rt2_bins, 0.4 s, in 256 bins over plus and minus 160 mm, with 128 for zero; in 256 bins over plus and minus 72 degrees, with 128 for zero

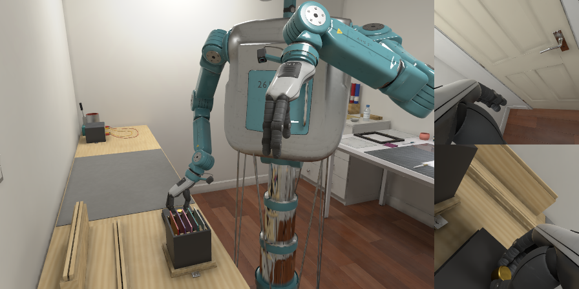R 128 -364 47, 0 1 -100, 68 -73 0, 16, tips 15 31 124, 21 63 125, 4 62 125. L 526 108 489, 0 0 -100, -100 0 0, 96, tips 15 12 123, 21 -106 124, 4 -106 125. Base. Camera 1050 232 635, -87 -41 -28, -42 91 -1

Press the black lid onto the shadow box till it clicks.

0 129 129 179 128 128 129 251 128 129 128 128 127 128 128 128 128 128 128 128 128 128 128 0 128 128 128 128 128 128 128 128 128 128 128 128
